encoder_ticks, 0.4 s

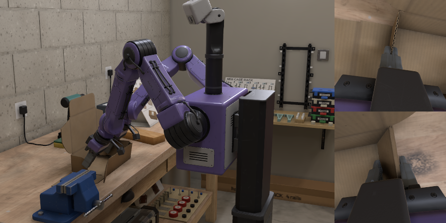R joints 131 19 36 110 -86 -44 97, 556 -110 921, 50 2 -86, 7 -100 2, 37. L joints 148 -8 21 117 -88 -21 119, 528 108 925, 55 4 -83, 7 -100 0, 2. Torso joints 728. Base. Camera -399 1442 1487, 39 -90 -22, -92 -40 0
3542,2265,2459,3299,1067,1542,3148,37,3732,1954,2291,3380,1045,1810,3399,2,728,0,0,2048

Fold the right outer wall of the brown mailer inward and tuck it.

3530,2240,2449,3285,1069,1523,3166,25,3724,1953,2289,3370,1065,1806,3384,0,727,0,0,2048
